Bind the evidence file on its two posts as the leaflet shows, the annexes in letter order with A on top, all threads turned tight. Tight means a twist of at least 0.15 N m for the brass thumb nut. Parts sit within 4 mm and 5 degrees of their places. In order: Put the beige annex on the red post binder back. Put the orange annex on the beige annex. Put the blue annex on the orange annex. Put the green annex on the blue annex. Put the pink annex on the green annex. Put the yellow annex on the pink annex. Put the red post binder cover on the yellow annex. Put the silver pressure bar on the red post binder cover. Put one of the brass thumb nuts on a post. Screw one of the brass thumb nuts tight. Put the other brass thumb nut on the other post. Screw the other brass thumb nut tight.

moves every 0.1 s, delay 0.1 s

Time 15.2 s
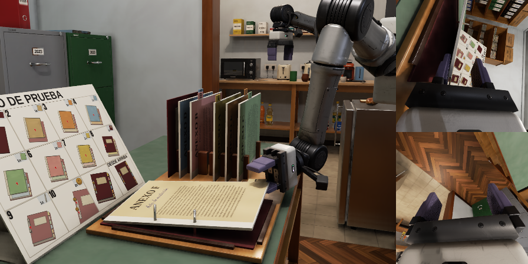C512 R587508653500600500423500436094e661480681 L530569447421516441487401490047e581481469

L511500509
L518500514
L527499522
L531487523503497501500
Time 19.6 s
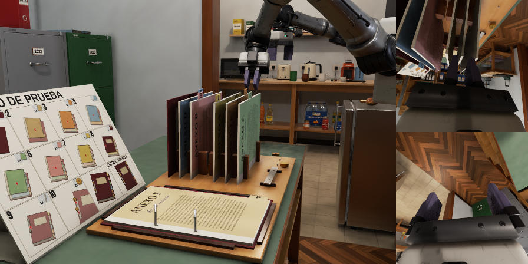C512 R587508653500600500423500436094e661480681 L543528557481584449594500467018e566449511

L494526483
L494530481
L495526485500500500483
L497517491
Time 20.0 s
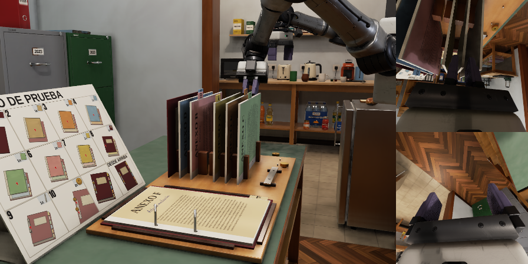C512 R587508653500600500423500436094e661480681 L541536551482584449594500467018e564454507

L498507496
hold
L500500500
hold
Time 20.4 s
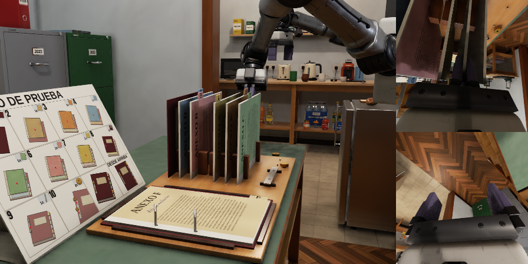C512 R587508653500600500423500436094e661480681 L540541549482584449594500467005e563457506

hold
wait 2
L499483499
L498465495
L494450484499500500500
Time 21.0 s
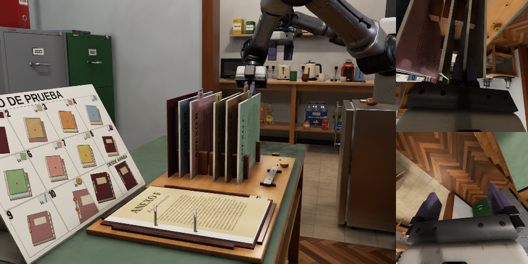C512 R587508653500600500423500436094e661480681 L540536549482585450594500467005e564456505

L490446472
L485453457
L481465445
L479474439
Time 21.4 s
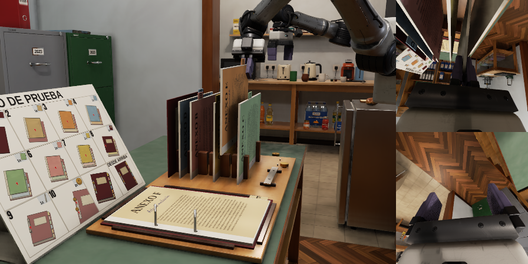C512 R587508653500600500423500436094e661480681 L535517535482585450594500467005e577449493

L479476438e535492477
L478477437
L478477437
L478477436
